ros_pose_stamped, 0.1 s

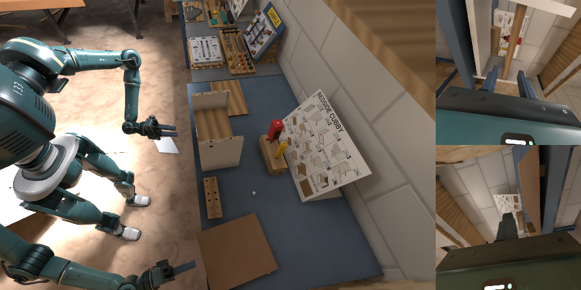R 627 -291 908, 91 42 0, 0 0 -100, 0. L 452 227 949, 100 0 1, -1 -3 100, 40. Base. Camera 710 -301 1712, -5 53 -85, 99 11 1
right_pose: {position: {x: 0.6269, y: -0.2907, z: 0.9083}, orientation: {x: -0.597, y: 0.381, z: -0.379, w: 0.596}}
right_gripper: {position: 0.0000}
left_pose: {position: {x: 0.4516, y: 0.2271, z: 0.9487}, orientation: {x: 0.503, y: 0.491, z: 0.509, w: 0.496}}
left_gripper: {position: 0.0399}
base: {forward: 0.0000, left: 0.0000, turn_left: 0.000}

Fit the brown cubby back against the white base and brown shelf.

right_pose: {position: {x: 0.6291, y: -0.2902, z: 0.9015}, orientation: {x: -0.605, y: 0.385, z: -0.375, w: 0.588}}
right_gripper: {position: 0.0220}
base: {forward: -0.0001, left: -0.0002, turn_left: 0.000}
